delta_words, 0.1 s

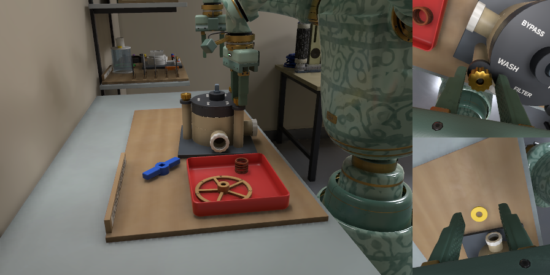R 20 153 1131, 1 100 1, 100 -1 2, 44. L 78 217 800, 1 100 1, -28 -1 96, 38. Base. Camera 372, -1 37 93, 100 2 0

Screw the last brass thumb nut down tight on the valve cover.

R right 0 L down 1 ccw 27
